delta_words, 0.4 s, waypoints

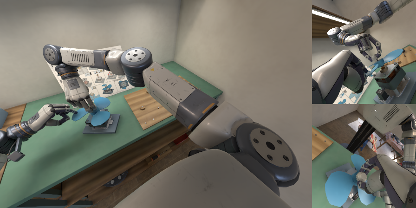R -298 360 324, 0 100 -1, 51 -1 -86, 23, tips 15 25 124, 24 63 125, 6 64 125, -10 42 56, -22 42 51. L -378 383 301, 56 57 60, -39 82 -42, 0, tips 21 -44 81, 17 -51 123, 6 -44 75, -10 -40 66, -22 -39 60. Base. Camera 512, 0 73 69, 100 0 0

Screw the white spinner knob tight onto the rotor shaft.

R down 7 tipaway 0 close 15t501512497i499495499m500495498r500499500l500500500 L down 7 tipaway 0t500500500i498501499m500500501r500500501l500500500
